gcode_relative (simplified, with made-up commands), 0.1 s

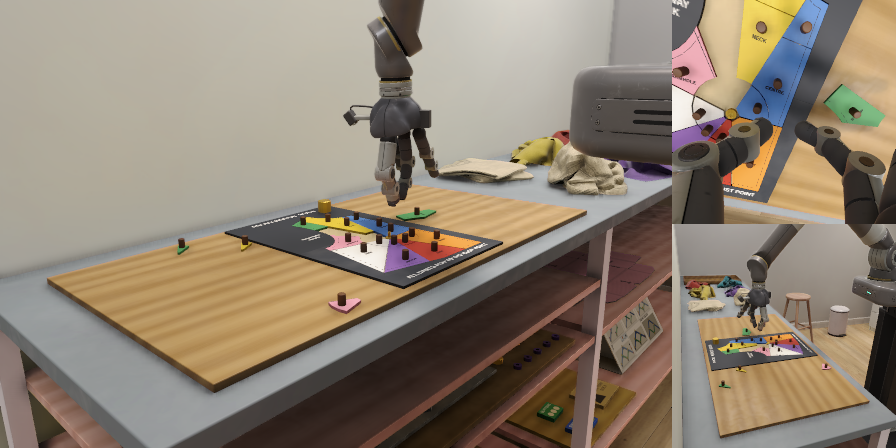R 625 -58 87, 2 -4 -100, 42 -91 5, 22, tips 0 -24 175, 30 122 159, 0 21 178, -30 124 158. Base. Camera -153 670 315, 77 -58 -26, -60 -80 -3

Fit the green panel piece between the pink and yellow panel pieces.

G91 G1 X8.2 Y-18.4 Z0.3 A-0.1 B-0.1 C6.4 S21.6
